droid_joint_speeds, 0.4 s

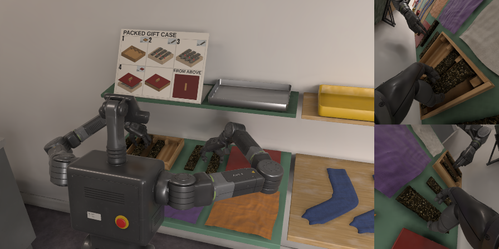R joints 88 54 -74 93 106 -63 -63, 558 -200 799, 24 1 -97, -2 100 0, 57, tips 15 11 124, 24 83 125, 7 83 125, -10 41 66, -21 39 59. L joints 76 44 -54 89 91 -73 -56, 585 178 806, 25 2 -97, -5 100 0, 36, tips 16 -20 125, 23 -71 126, 7 -71 125, -10 -42 57, -22 -41 52. Torso joints 151. Base. Camera -766 -547 1788, 82 29 -50, 31 -95 -5

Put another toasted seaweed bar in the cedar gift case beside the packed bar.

[-0.03, 0.00, -0.01, 0.01, -0.01, 0.03, -0.01, 0.40, 0.000, 0.000, 0.000, 0.000, 0.000, 0.000, 0.000, 0.000, 0.000, 0.000, 0.000, 0.000, 0.000, 0.000, 0.000, -0.05, 0.00, -0.01, 0.00, -0.02, 0.04, -0.02, 0.78, 0.000, 0.000, 0.000, 0.000, 0.000, 0.000, 0.000, 0.000, 0.000, 0.000, 0.000, 0.000, 0.000, 0.000, 0.000, 0.000, 0.000, 0.000, 0.000]
